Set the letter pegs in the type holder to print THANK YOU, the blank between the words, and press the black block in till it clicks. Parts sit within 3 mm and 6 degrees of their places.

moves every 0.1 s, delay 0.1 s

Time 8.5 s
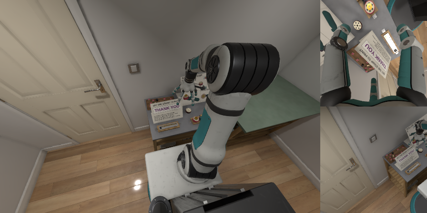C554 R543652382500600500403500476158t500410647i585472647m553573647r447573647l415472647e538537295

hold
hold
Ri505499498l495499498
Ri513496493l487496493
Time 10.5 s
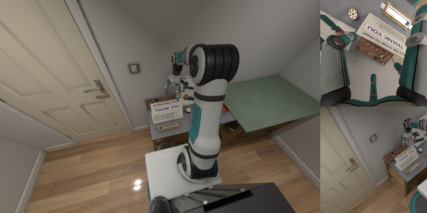C554 R522652405500600500403500524121t500428647i613463629m540554647r460554647l387463629e532544311

R462500541501526500500t500508500m493491500r507491500
R469501534501522501500t500508500m493491500r507491500
R476500526501517501500t500508500m494491500r506491500
R484499517501512501500t500508500m497496500r503496500
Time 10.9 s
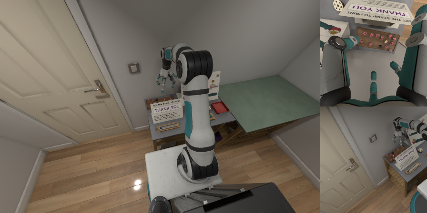C554 R507653421501600500417501556098t500438647i613463629m532544647r468544647l387463629e525555325

R491499510501507501500t500508500m497496500r503496500
R497499504500503501500t500509500
R500499501t500505500
Rt500505500
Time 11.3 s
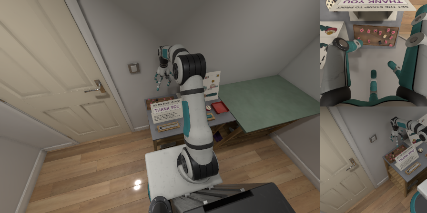C554 R503653425500600500423500564084t500448647i613463629m529539647r471539647l387463629e523559329

Rt500503499i499500501m498498499r502498499l501500501
Rt500503500i500501500m500500499r500500499l500501500
Ri500501500l500501500
Ri501500499m501501500r499501500l499500499
hold
